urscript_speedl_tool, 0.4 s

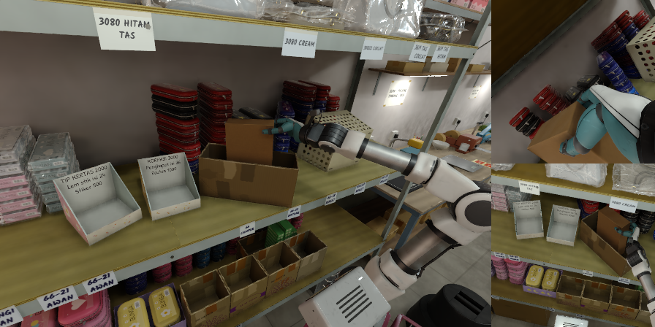R 96 284 811, -96 22 15, 16 1 99, 63, tips 15 9 125, 20 86 126, 4 87 125, -13 88 121. Camera 567, 3 47 88, 100 -7 0

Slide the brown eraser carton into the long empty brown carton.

speedl(in_tool([-0.049, 0.002, 0.012, 0.00, 0.00, 0.00]), a=5)
rq_move(127)
set_thumb([0.000, 0.000, 0.000])
set_index([0.000, 0.000, 0.000])
set_middle([0.000, 0.000, 0.000])
set_ring([0.000, 0.000, 0.000])
